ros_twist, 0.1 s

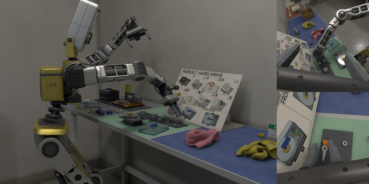R 614 -68 855, 39 -43 -81, -74 -67 0, 25. L 450 171 1259, 9 -84 -53, -91 15 -39, 110. Base. Camera -43 -1687 1259, 25 96 -16, 97 -25 0

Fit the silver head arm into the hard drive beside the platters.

right_twist: {linear: {x: -0.003, y: -0.009, z: -0.040}, angular: {x: -0.03, y: -0.08, z: 0.01}}
right_gripper: {position: 0.025}
left_twist: {linear: {x: 0.000, y: 0.000, z: 0.000}, angular: {x: 0.00, y: 0.00, z: 0.00}}
left_gripper: {position: 0.110}
cmd_vel: {linear: {x: 0.000, y: 0.000}, angular: {z: 0.00}}
